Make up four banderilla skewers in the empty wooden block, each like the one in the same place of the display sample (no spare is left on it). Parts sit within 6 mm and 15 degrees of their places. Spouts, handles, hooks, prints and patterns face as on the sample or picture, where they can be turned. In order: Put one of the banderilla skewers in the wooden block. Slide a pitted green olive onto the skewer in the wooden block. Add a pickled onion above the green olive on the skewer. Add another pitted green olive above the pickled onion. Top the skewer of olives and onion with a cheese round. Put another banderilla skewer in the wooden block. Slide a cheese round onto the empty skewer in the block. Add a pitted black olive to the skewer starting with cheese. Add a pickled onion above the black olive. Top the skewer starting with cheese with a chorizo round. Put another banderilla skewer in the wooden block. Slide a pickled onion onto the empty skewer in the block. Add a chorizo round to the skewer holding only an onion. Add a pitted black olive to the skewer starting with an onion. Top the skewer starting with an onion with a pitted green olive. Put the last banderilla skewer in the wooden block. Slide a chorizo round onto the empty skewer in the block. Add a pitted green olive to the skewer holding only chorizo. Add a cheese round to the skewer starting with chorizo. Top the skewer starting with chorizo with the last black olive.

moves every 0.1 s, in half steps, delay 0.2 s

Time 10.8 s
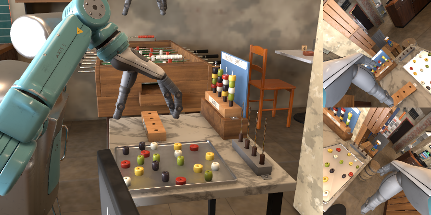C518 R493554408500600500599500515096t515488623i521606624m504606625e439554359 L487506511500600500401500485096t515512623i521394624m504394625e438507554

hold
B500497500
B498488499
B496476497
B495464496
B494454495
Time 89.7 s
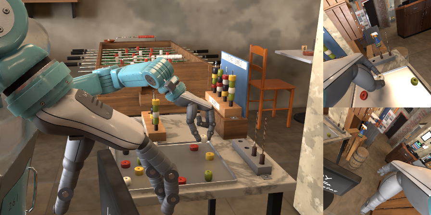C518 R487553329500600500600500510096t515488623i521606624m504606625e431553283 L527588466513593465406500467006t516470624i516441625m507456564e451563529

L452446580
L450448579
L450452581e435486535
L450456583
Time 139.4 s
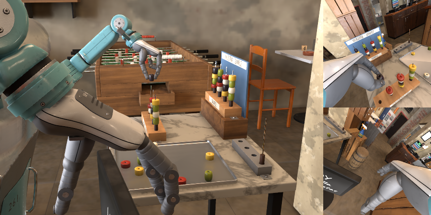C518 R487554329500600500600500510096t515488623i521606624m504606625e431553283 L491564538503593463400500492006t515469624i516441625m506455563e410565549

L500516498
L500518500
L500522502
L500528500
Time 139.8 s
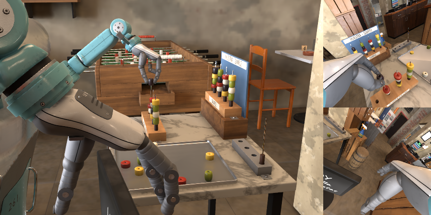C518 R487554329500600500600500510096t515488623i521606624m504606625e431553283 L491568537503593463400500492006t515469624i516441625m506455563e408566549

L500542500
L500556500
L500564500
L500560500
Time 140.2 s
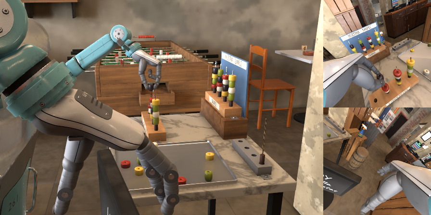C518 R487554329500600500600500510096t515488623i521606624m504606625e431553283 L491575537503593463400500492006t516469624i516441625m506455563e403567549

L500548500
L500534500
L500518500
hold
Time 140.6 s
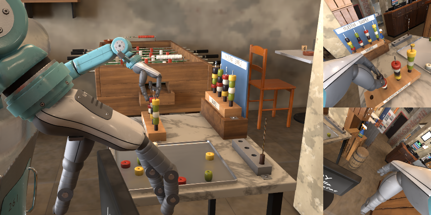C518 R487554329500600500600500510096t515488623i521606624m504606625e431553283 L491584537503593463400500492006t516469624i516441625m506455563e399568550

L500504500
Lt502487496
hold
Lt501493498i500506498
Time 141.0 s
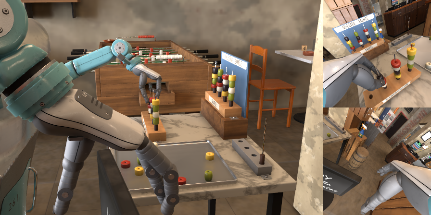C518 R487554329500600500600500510096t515488623i521606624m504606625e431553283 L491585537503593463400500492005t516469624i516441625m506455563e399568550

L500502500t500501500i500501500
L500500500t500501500i500499500
Lt500501500i500499500
L502498500t500501500i500498500
L500496500t500502500i500498500
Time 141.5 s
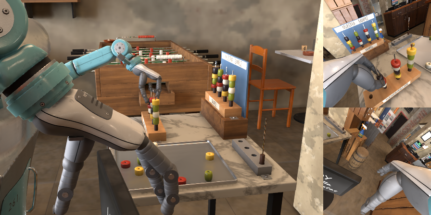C518 R487554329500600500600500510096t515488623i521606624m504606625e431553283 L491585537503593463400500492008t516471624i516439626m506455563e399568550

L500484500t500509500i500490500m500501504
L498466498500502500500t500511500i500487500
L499446484500504500500t500507500i500490500m500501508
L500430463500508500500m500500506
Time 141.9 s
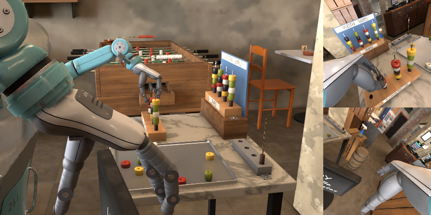C518 R487553329500600500600500510096t515488623i521606624m504606625e431553283 L491583537503593463400500493017t515476625i516433626m506456565e400568550

L499422445500510500500i499499500m500500506
L498422432500510500500
L497438420500512500500
L495464407500512500500m500500501e529486496
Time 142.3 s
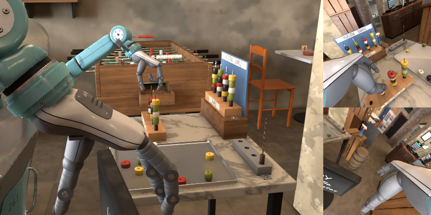C518 R487553329500600500600500510096t515488623i521606624m504606625e431553283 L490568528501593463400500498025t515481624i515426626m506457573e409566549

L496496401500512500500e515492497
L496524401498512500500
L496544405498512500500
L495552407498512500500
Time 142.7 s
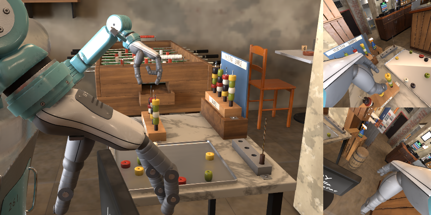C518 R487553329500600500600500510096t515488623i521606624m504606625e430553283 L489563509498593463400500506025t515481624i515425626m506457574e413564548

L497556409500512500500
L497558409500512500500
L496558411498510500500
L496556411498510500500
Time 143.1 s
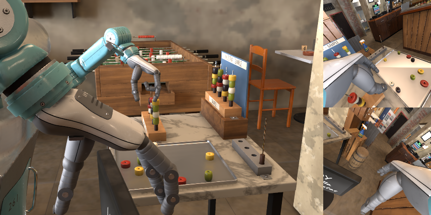C518 R487554329500600500600500510096t515488623i521606624m504606625e430553283 L488574490495593464401500515025t515481624i515425626m506457574e416567548

L496560413500512500500
L497566418500512500500e539512488
L496566432498510500500e531514488
L498562453498506500500e520516492
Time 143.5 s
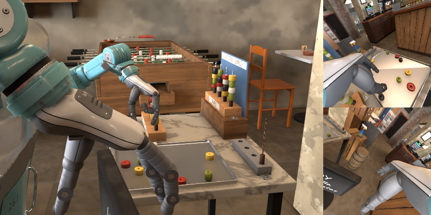C518 R487554329500600500600500510096t515488623i521606624m504606625e430553283 L487586471492593464403500523025t515481624i515425626m506457574e424570546

L497550475500504500500
L500528490500502500500
L500510498
hold
